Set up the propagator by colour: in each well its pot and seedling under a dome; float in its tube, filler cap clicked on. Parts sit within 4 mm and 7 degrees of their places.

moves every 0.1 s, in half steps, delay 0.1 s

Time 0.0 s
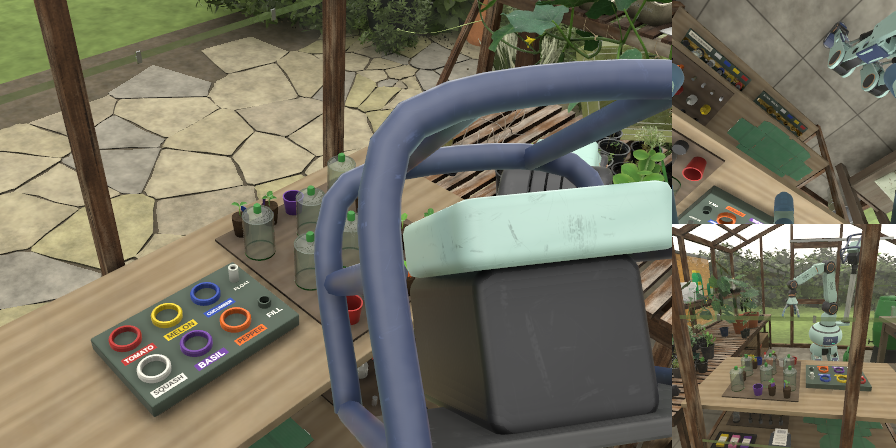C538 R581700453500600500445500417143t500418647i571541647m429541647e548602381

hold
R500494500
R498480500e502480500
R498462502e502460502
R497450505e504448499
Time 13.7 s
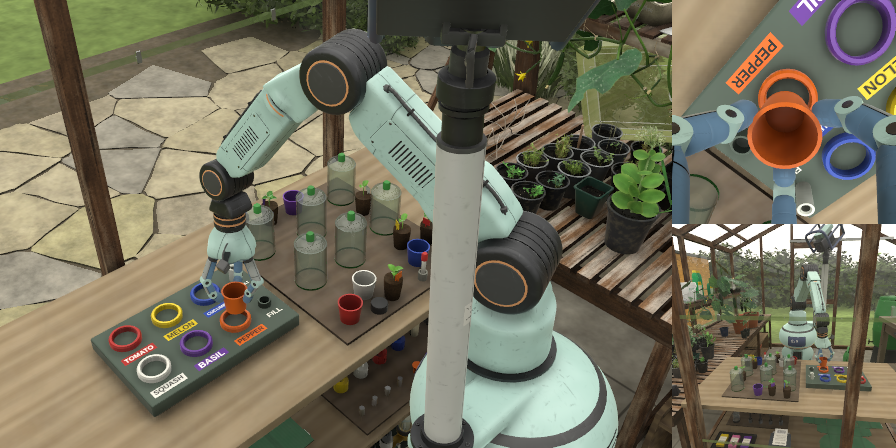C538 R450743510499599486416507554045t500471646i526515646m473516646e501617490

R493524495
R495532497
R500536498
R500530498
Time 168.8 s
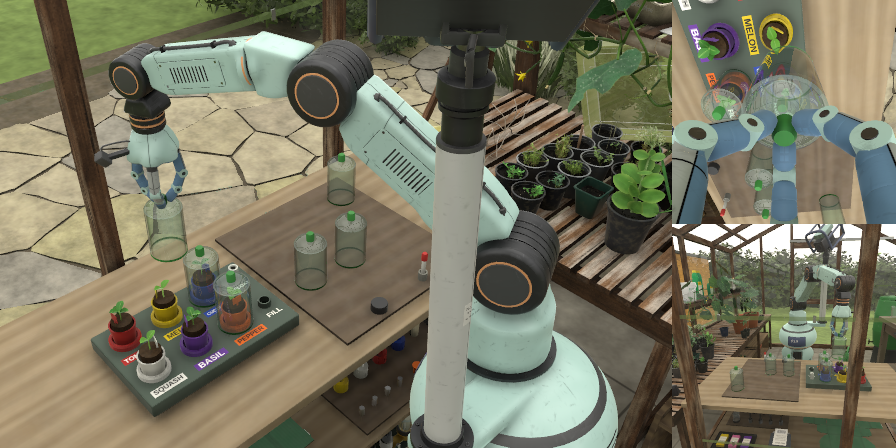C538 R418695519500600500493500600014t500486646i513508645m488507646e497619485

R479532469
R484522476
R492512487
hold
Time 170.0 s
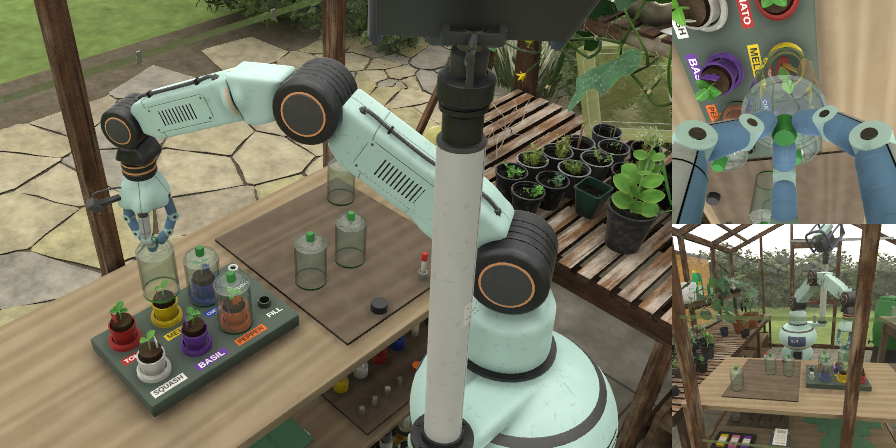C538 R414714512500600499493501600014t500486646i513508646m488507646e491625482

R500560500
R500554500
R500544500
R500532500
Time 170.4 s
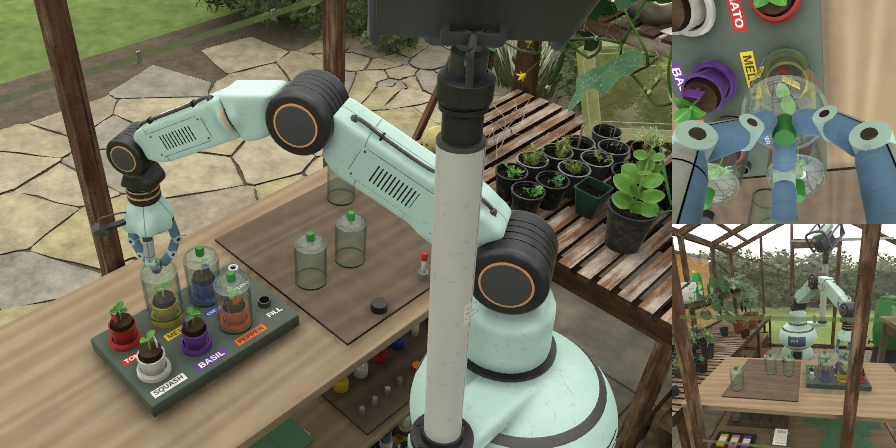C538 R414727512500600499493501600014t500486646i513508646m488507646e488630484

R502522500
R502512500
hold
Ri492496496m508493496
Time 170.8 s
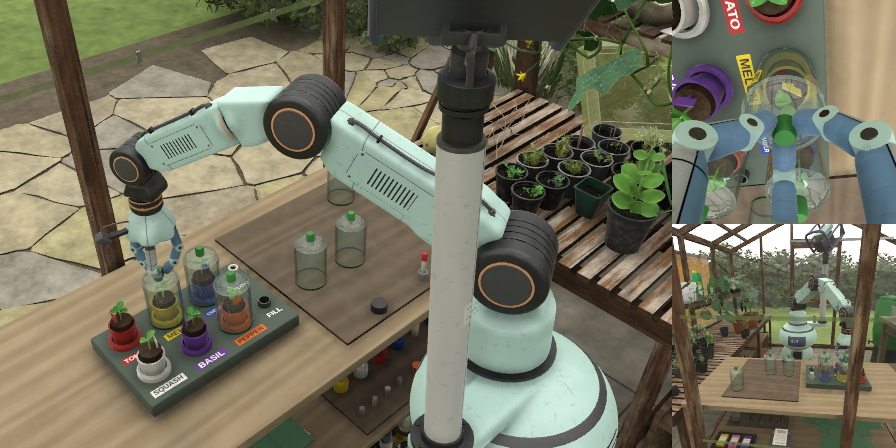C538 R414731512500600499493501600014t500486646i513508646m488507646e487632484

Rt500509496i490495495m509492495
Rt500507497i492496496m508494496
Rt500502499i497499499m503498499
Rt500499500i501501500m499501500
Rt500497500i503502500m497502500
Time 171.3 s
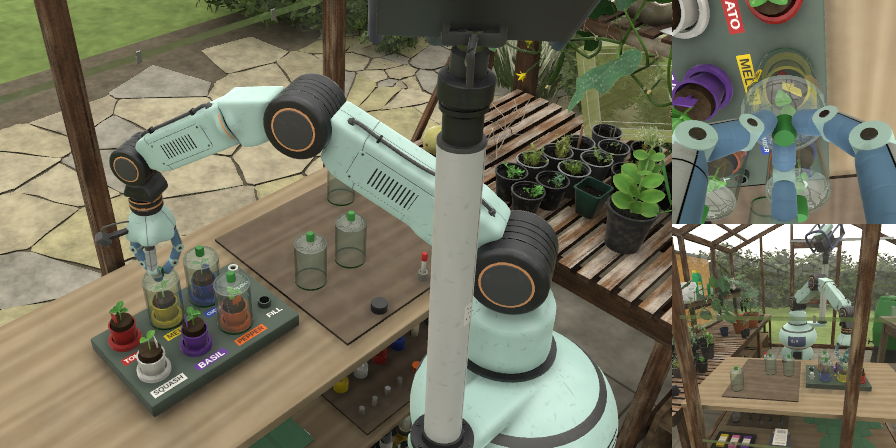C538 R414731512500600499493501600014t500485646i514508646m488507646e487632484

Rt500496500i504502500m496502500
hold
Rt500497500m497502500
Rt500497500i502501500
Rm497501500
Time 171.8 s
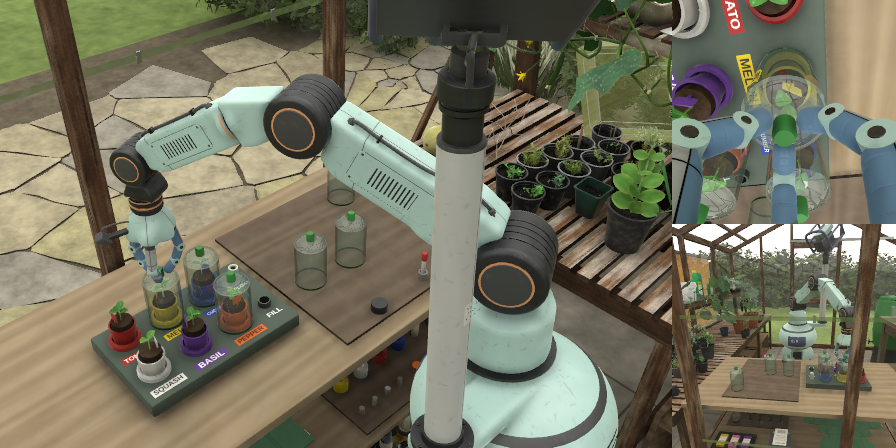C538 R414731512500600499493501600022t500481646i517510645m484509646e487632484

Rt500499500i502501501m498501501
Rt500501500i502501501m498501501
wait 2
R498480500i502501501
R500458502m499501501
R511436506t500499500i500500501
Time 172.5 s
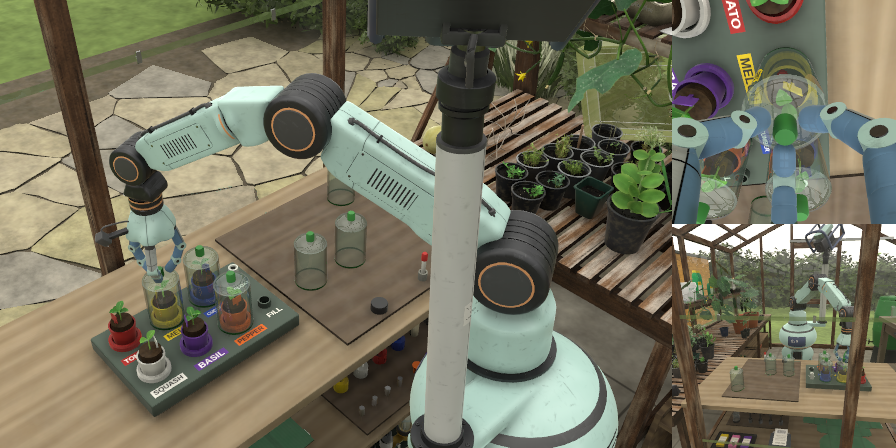C538 R414729512500600499493501600025t500481646i518511646m483510646e488631484

R527428516t500498501
R553446532
R580476547m499500500
R591494555
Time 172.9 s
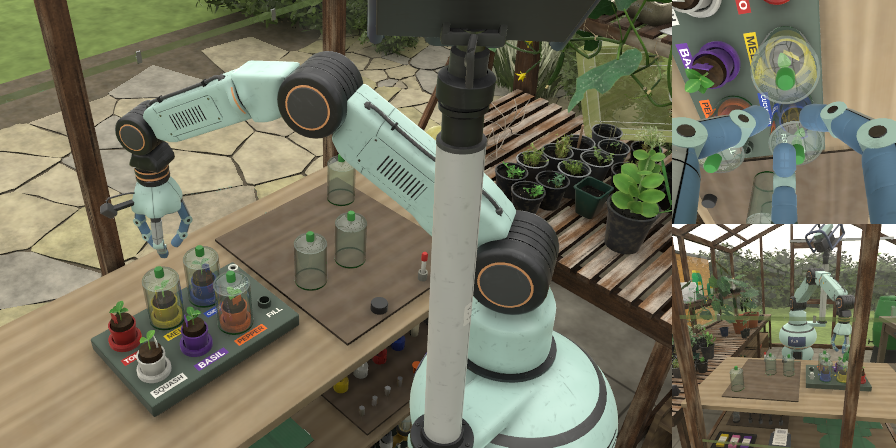C538 R421716516500600499493501600027t500479646i519511647m482511647e495621484

R595500556
R595502556
R594504557
R594506557
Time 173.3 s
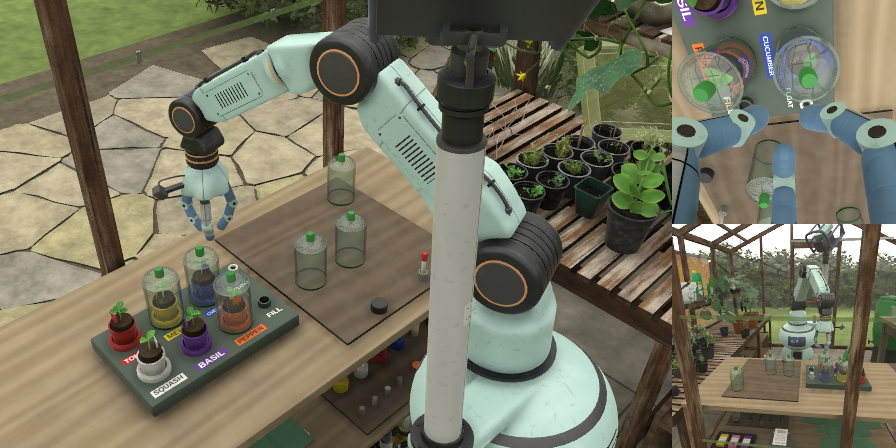C538 R441715528500600499493501600027t500479647i519511647m481511647e506611489

R591508555
R591512555
R591514555
R591518555
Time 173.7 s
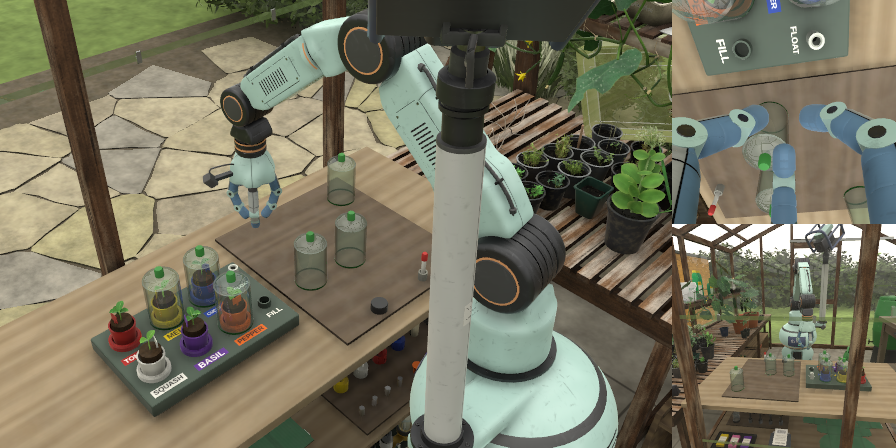C538 R462717540500600499493501600027t500479647i518511647m481511647e517606494

R591520555
R591520555
R591520553
R589520553502498500500
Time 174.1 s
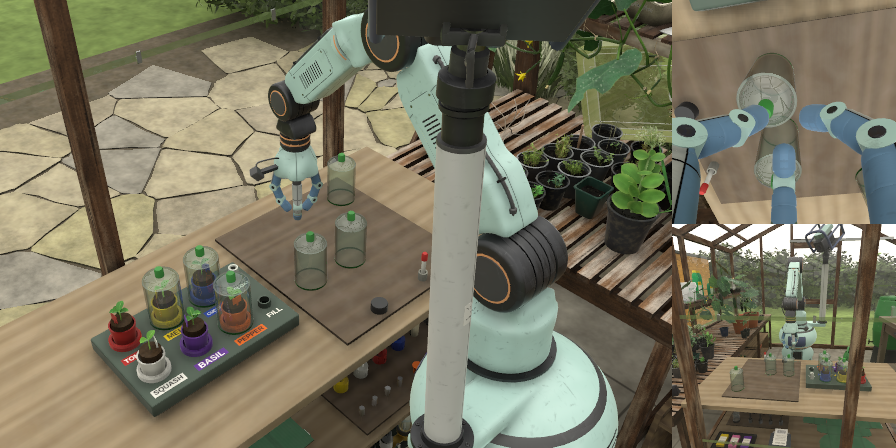C538 R482722552500600499493501600027t500479647i518511647m481511647e525605500

R582518550
R573516544
R562514537
R547510527
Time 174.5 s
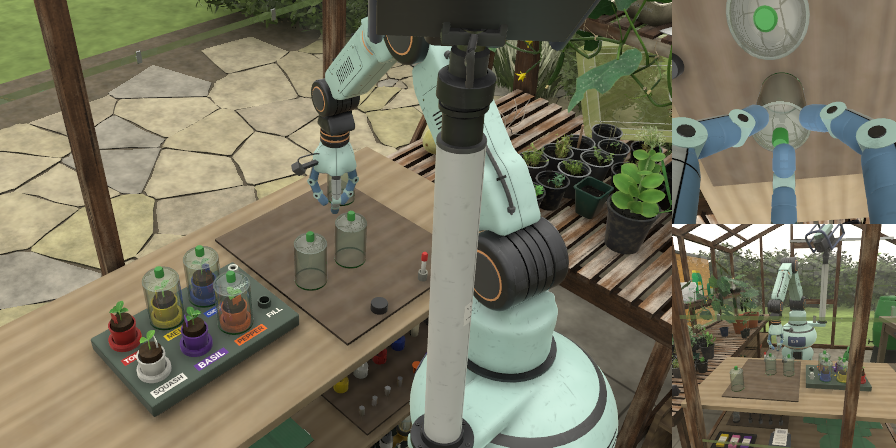C538 R501726563499600500492500600027t500479647i518511647m481511647e532606506

R531508520
R516504510
R505502503
R500500500
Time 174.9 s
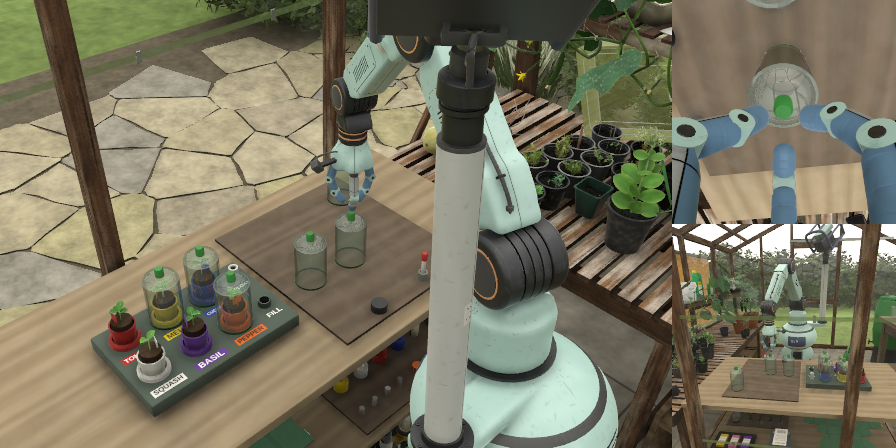C538 R508727567500600500492500600027t500479647i518511647m481511647e535607509

hold
R500502500
R500512500
R502524498500502500500
R502532498
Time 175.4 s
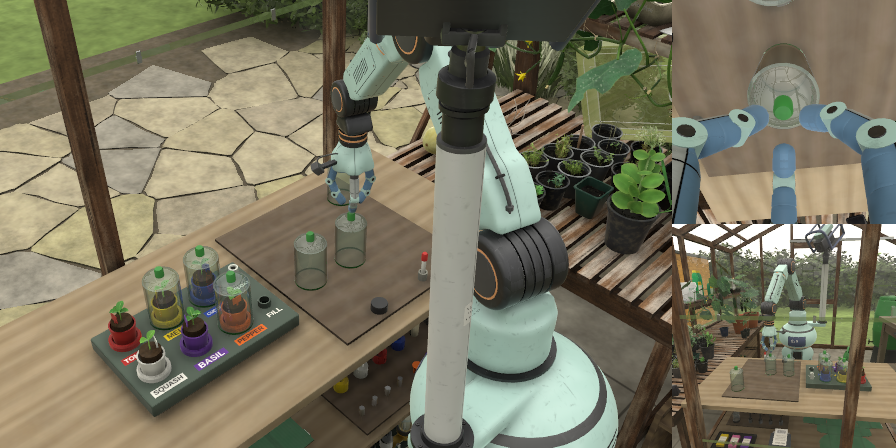C538 R509729567500600500492500600027t500479647i518511647m481511647e535607510

R500534500
R500530500
R498522500
R500512500
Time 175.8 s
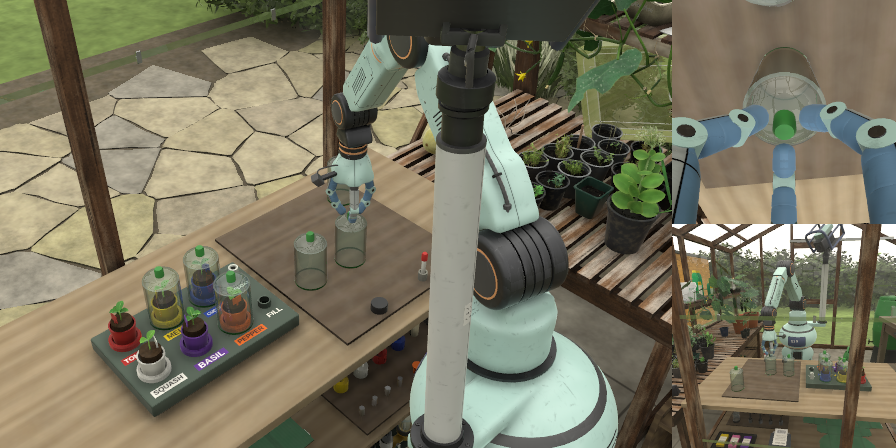C538 R509736567500600500493500600027t500479647i518511647m481511647e534610513

hold
hold
hold
Rt500505500i495497500m504497500
hold
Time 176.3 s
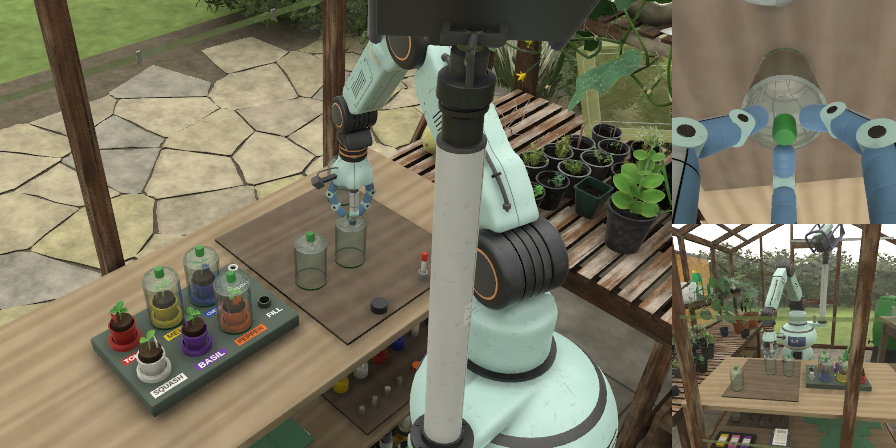C538 R509737567500600500493500600027t500479647i518511647m481511647e533611513

Rt500505500i495497500m504498500
Rt500504500i496498500m505498500
Rt500504498i495497497m505498498
Rt500507497i491495495m508495496
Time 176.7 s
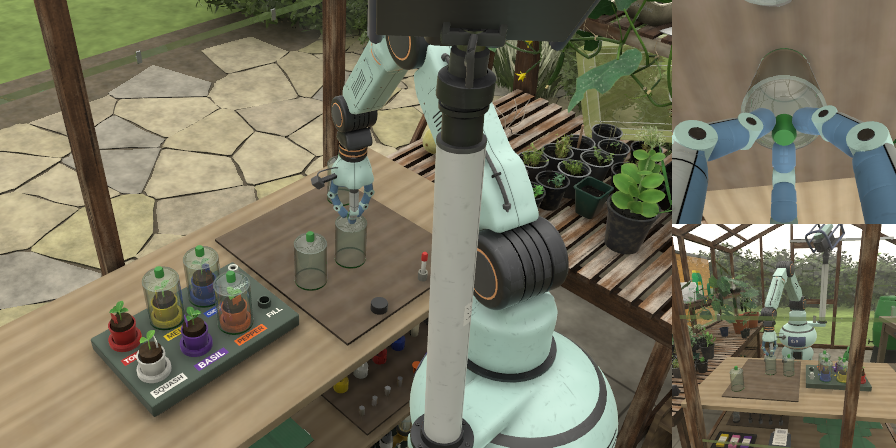C538 R509737567500600500493500600016t500485647i513508647m486508647e533611513

Ri490494495m508495495
Rt500507497i491495495m508495495
Rm509495495
hold
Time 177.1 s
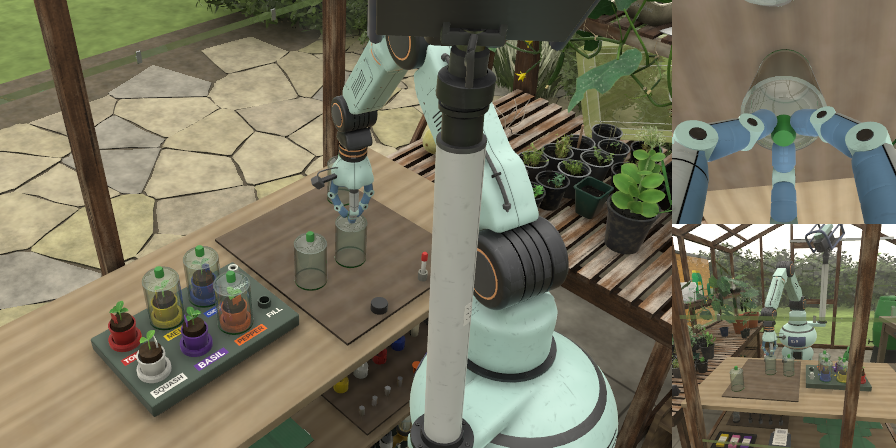C538 R509737567500600500493500600014t500485646i512507646m487507646e533611513

Rt500508496i490494495
Rm510495495
Rm510494495
R500488500i489494494
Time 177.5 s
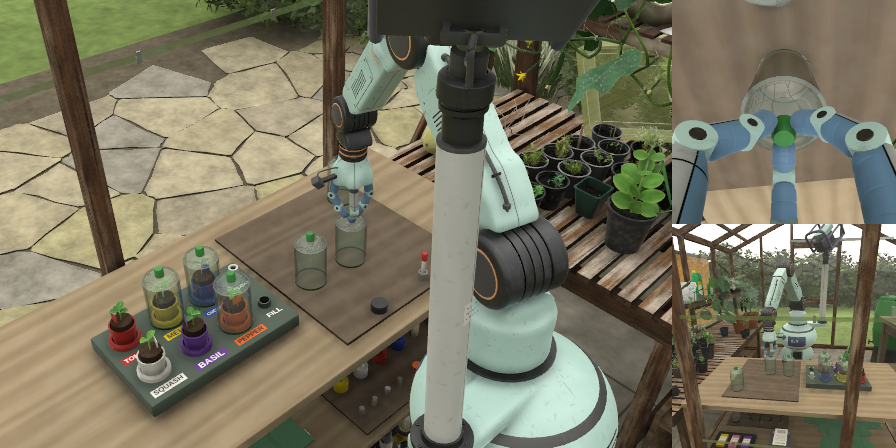C538 R509737567500600500493500600013t500486646i512507646m487508646e533611513

R500470500t500508496m510494494
R497448496i489493494
R493428493m511493494
R486412488t500509496i488493493
